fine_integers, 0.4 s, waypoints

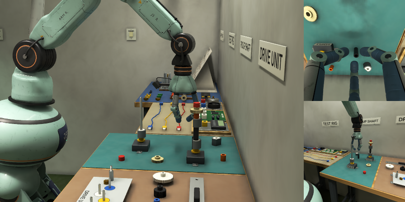R 493 -163 916, 0 0 -100, 65 76 -1, 27, tips 0 -21 146, 18 11 146, -19 11 146. Base. Camera 292 -1378 1230, 8 98 -20, 100 -8 0
49299,-16329,91555,-10851,-29459,79,2660,0,-2082,14610,1840,1067,14585,-1894,1082,14582,0,0,0

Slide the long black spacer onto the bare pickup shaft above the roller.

53899,-16734,86503,-11201,-29402,94,2988,0,-2253,14696,1970,1194,14657,-1992,1145,14650,-1,3,0
